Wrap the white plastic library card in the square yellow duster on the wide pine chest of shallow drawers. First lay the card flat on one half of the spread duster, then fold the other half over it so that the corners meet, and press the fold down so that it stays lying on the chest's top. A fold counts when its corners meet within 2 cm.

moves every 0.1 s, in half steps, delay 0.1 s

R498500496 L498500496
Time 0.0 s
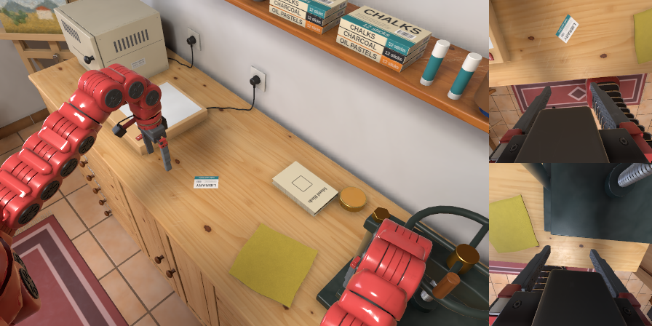C548 R569704329500600500568500426080e540638289 L441694426500600500568500426080e410633389

R498496496 L498494496
R498482496e502474504 L498480496e505474502
R498464496e502456504 L499464498e505456502
R498452496e502444504 L499452498e503444503
R498454496e502446504 L497454497e503446501
R498470496e501460508 L498468496
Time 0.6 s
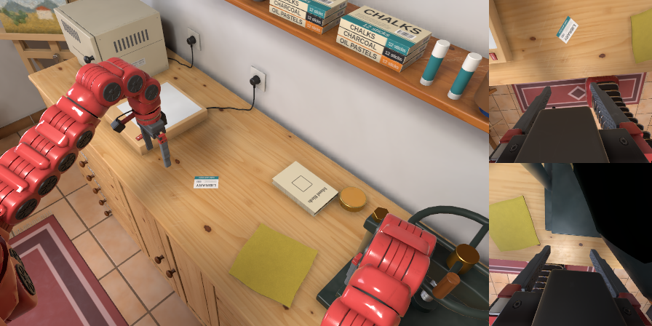C548 R569699329500600500568500426080e540633288 L441689426500600500568500426080e410628389

Re502476504 Le505478502
hold
hold
hold
hold
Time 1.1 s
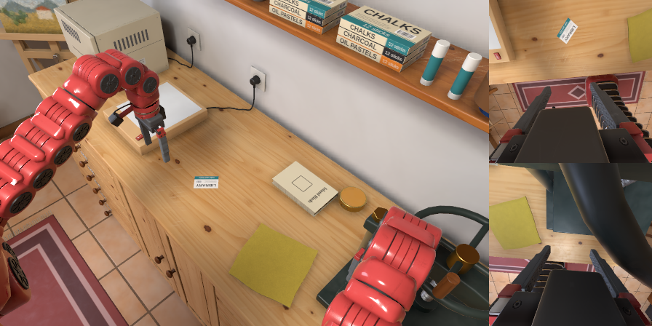C548 R569695329499600500568500426080e540629289 L441685426500600500568500426080e410624389

hold
hold
L505504496498504496500
L511506491497508493500
L521508487495512489500
Re500494504 L528510484494516485500e497502508
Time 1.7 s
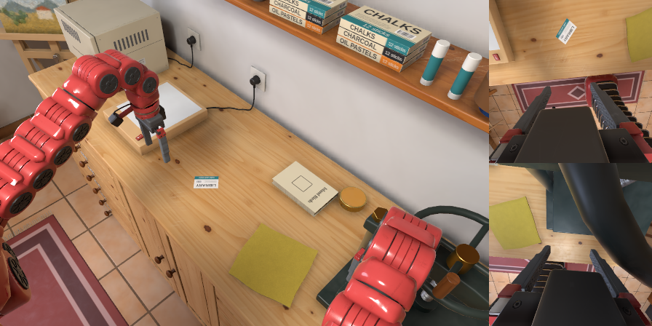C548 R569695329499600500568500426080e540629289 L442685426502600499566498425080e409625389

Re501494502 L535512481492522480500e496502510
L545512477489526474500e492504512
Re502498506 L552510474490530470500e490514513
L561508470489532463500e489522515
L569504467491534458500e486526512
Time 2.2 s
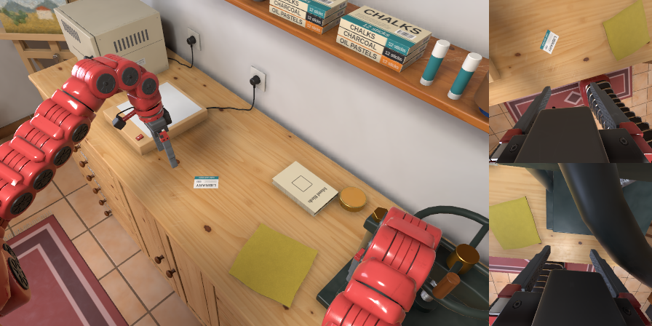C548 R569695329500600500568500426080e540629289 L450688423515598492553485416080e408627390

Re502496504 L574500465491536452500e485528515
R498500496 L579488465493538447500e485530517
Re502494504 L582478468496538439500e481532517
Re502496504 L585466469498538432500e479540517
L584454474502534426500e478544515
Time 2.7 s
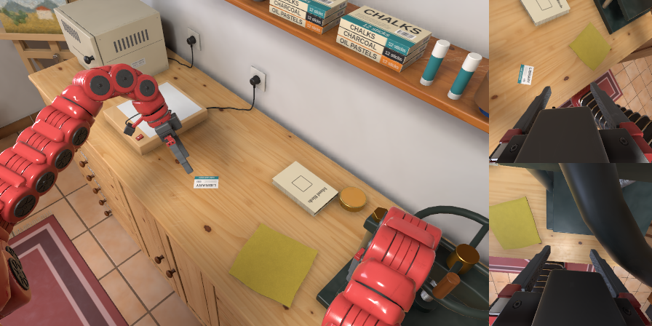C548 R569695329500600500568500426080e540630289 L465687416543587478520467408080e404634393

L583440481506530420500
L578424489510524414500
L570412501512518408500
Re501494502 L556402516515510405500e473548509
L541394535520500401500e466534507
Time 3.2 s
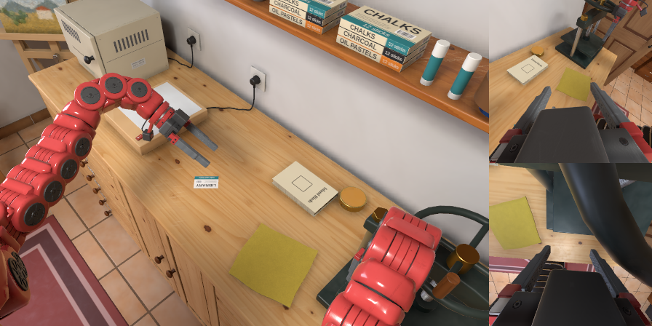C548 R569695329500600500568500426080e540630289 L483674413578553467481470406080e401649396

Re502486504 L516388560522486400500e460534502
L492386586523470398500e470564500
R498500496 L467394609522456402500e478584494
L439410631520444407500e484590492
L408436650517430415500e486598486
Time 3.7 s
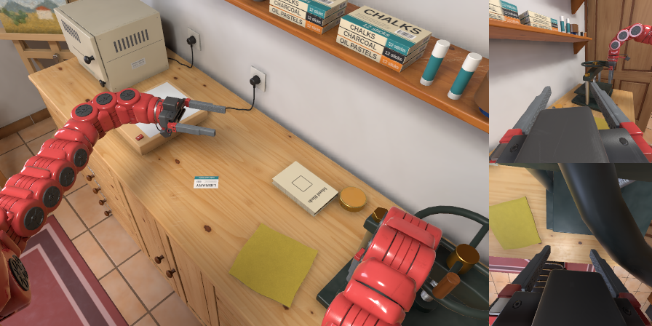C548 R569695329500600500568500426080e540629288 L486651426597493479479502402080e395660397

L410472650504428425500e506598482
L460514618477446440500e544594480
L528554579454472452500e587590479
L584586547438492461500e615586474
L607618529429500464500e625590463
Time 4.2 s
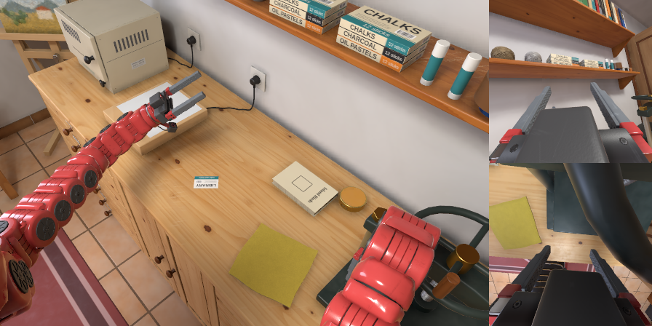C548 R568695329500600500568500426080e540629289 L475646453583447518520498402080e398680394

L609650524420504468500e623592451
L605684517410504470500e616590441
L596720508401504474500e608594432
L566726503414492479500
L507702506444466491500
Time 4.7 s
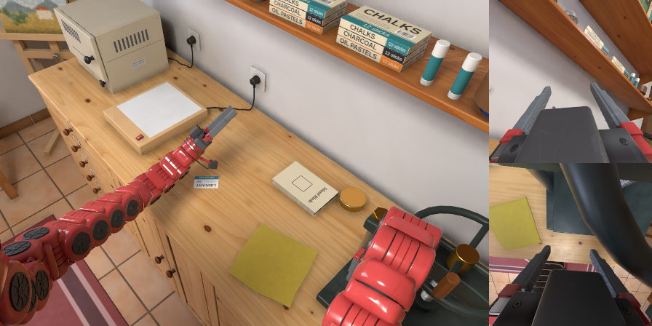C548 R569695329500600500568500426080e540629289 L496678459571449548512442420080e422699385

L442668517474442506500
L395626533491426521500
L370588547499420533500
L365562551497424540500e511544443
L376556540492432542500e509534449
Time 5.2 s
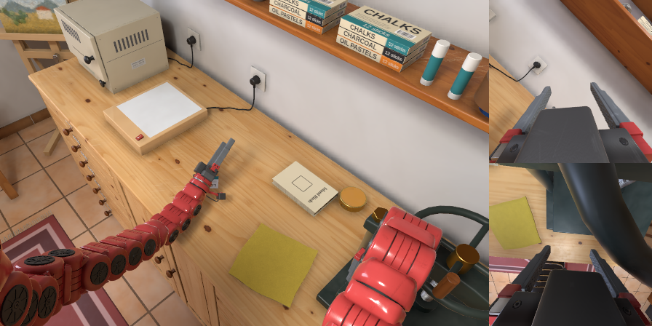C548 R569695329499600500568500426080e540629289 L487711464548464580538427444080e430717368

L394550522487444542500e508530451
L421552502483456542500
L447550487483470542500
Re503494503 L475544476483486542500e497516456
L502538462486500540500e491518456
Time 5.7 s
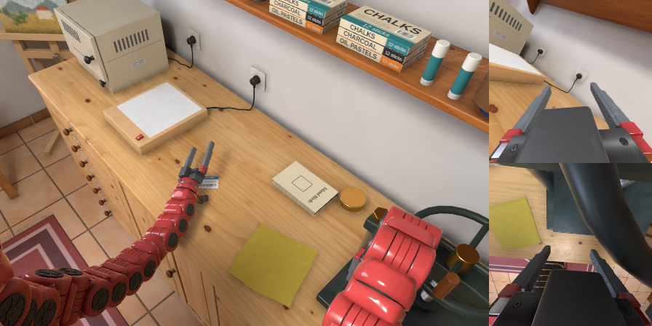C548 R569695329499600500568500426080e540629289 L466722469522483596576442472080e431723358

L534528447490516539500e482522457
L580528426490536524500e478522457
R497500499 L627534400484558502500
R499500498 L666534368474576485500
L682528338467584477500
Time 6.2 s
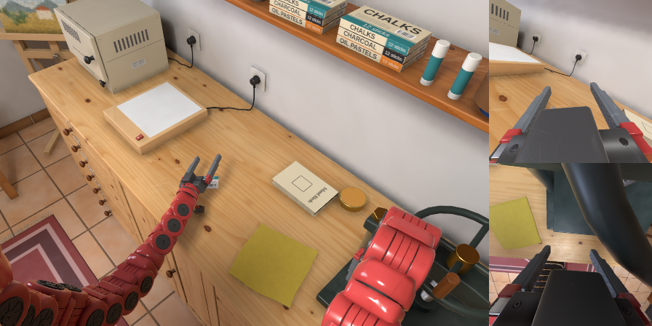C548 R568695329499600500568500426080e540629289 L475728459536501593583455468080e429726349

L663518359466574481500
R499502498 L628508423472554494500e515476531
L592498492479536507500e540452566
L566500533478526515500e549436586
L552504543479524522500e543426593
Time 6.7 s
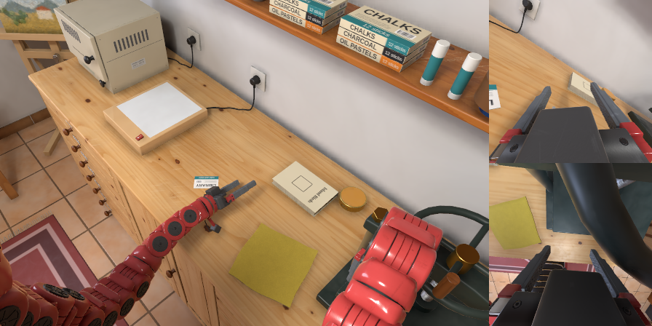C548 R569695329499600500568500426080e540629289 L506733438574515566559439448080e429725350

L540502540478522524500e537422595
R498500496e499494507 L530502531477522529500e530416589
Re503490501 L517500525476520531500e520418589
Re501490502 L507494521478518535500e523404581
L496490521479516537500e521404582
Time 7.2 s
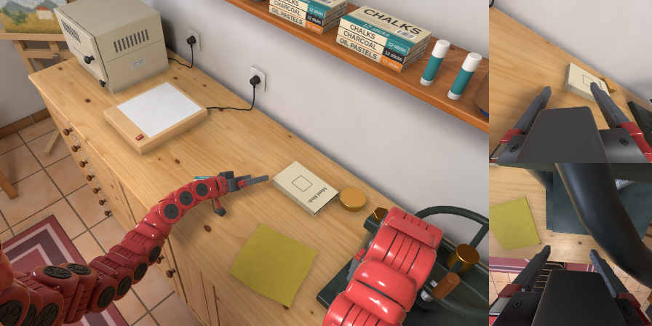C548 R569695329500600500568500426080e540629288 L515734445578537550561441447080e435711367

Re500494504 L481488517481514538500e526412567
L466476518484514539500e518386564
R497502497e502502506 L454496508484512541500e506396556
Re502498506 L444500506485508543500e502398551
R496504500 L433492506488506544500e494400548
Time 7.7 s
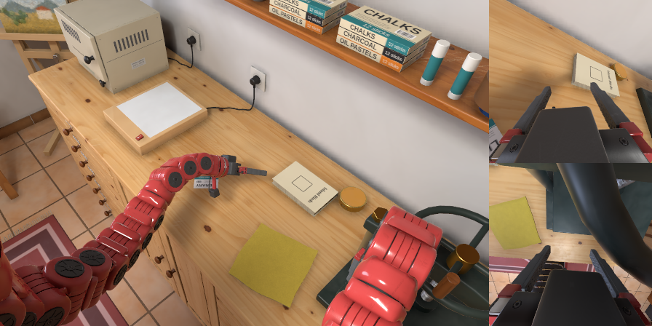C548 R569695329500600500568500426080e540628289 L511734449570561536570450448080e438695380

L417458513495508550500e488380548
L398450514497508555500e482370546
L391458515496504554500e483382542
R498500496 L402484508493500546500e486406534
L412492508494498537500e484424530
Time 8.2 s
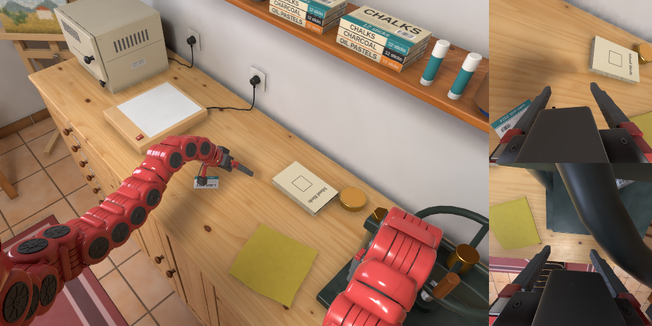C548 R569695328500600500567500426080e540629288 L498733450550581529580469449080e437680387

L414494507495498535500
R498502496 L421490507496496532500
L428486504496496528500e492446518
L436490503497496525500
R498502496 L441492503498496522500
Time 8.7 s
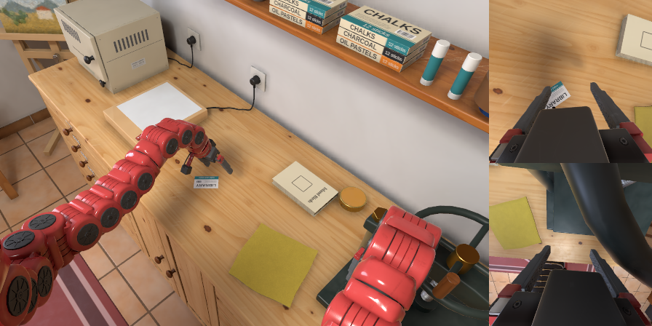C548 R569695329500600500568500426080e540629289 L480731452528592527587488452080e434670390

L450492504498496520500
L460490502498496516500
L470492500
L481496497499498507500
hold
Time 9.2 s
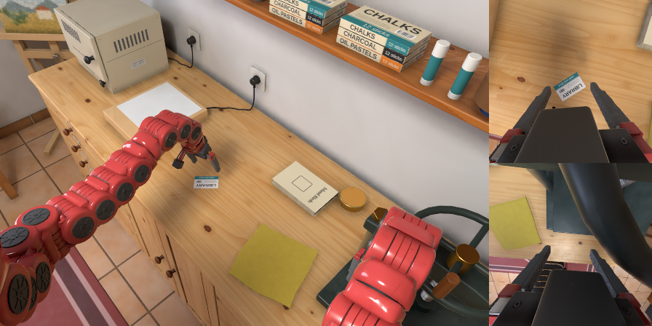C548 R569695329499600500568500426080e540629289 L470730453515595527589499454080e433665392

L497500497501500502500
hold
hold
R498500496
hold
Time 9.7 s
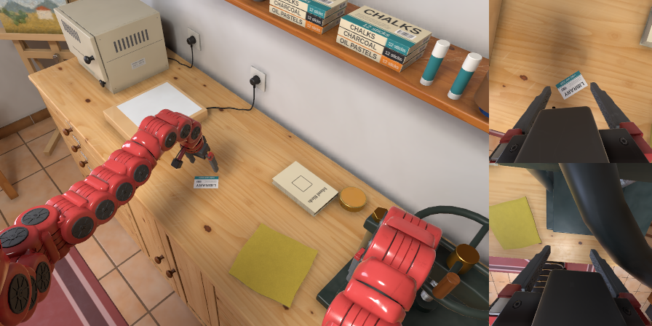C548 R569695329499600500568500426080e540629289 L469729453514595527589500455080e433664392

hold
hold
L498500496
L496500495
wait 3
L499528498495500504468
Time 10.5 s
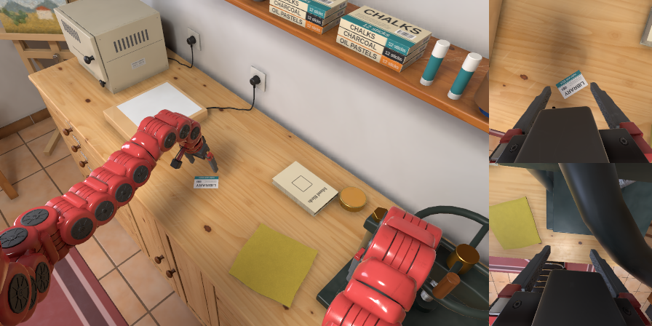C548 R569695329500600500568500426080e540629289 L469729452514595527589500455080e432665392

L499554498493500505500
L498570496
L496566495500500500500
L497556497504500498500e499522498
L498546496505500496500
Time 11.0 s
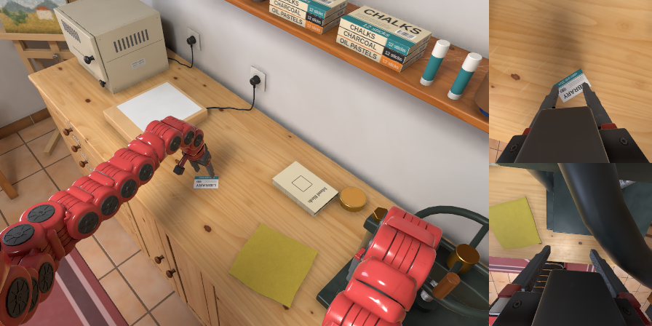C548 R569695329499600500568500426080e540629289 L468740453512596524589500455048e434666394

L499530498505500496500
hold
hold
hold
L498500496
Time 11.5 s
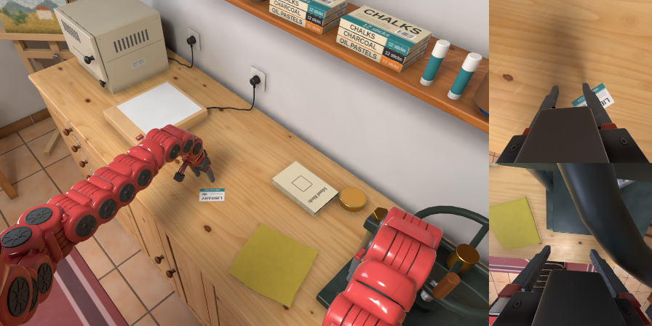C548 R569695329499600500568500426080e540629288 L469745453514596526589500454048e433670393

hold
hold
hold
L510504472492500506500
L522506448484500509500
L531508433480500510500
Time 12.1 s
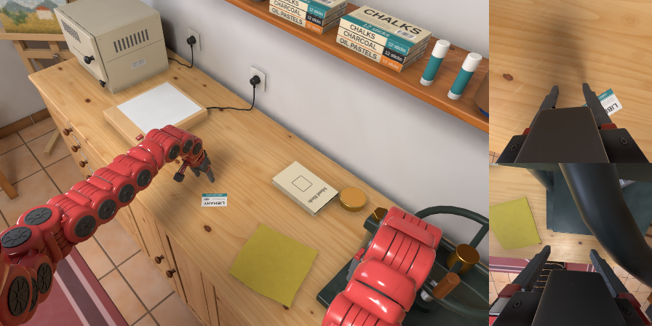C548 R569695329499600500568500426080e540629289 L469745452513596525589500455048e433670393

L527506435482500509500
L523508445488500507500
L517508456492500506500
L509508470
hold
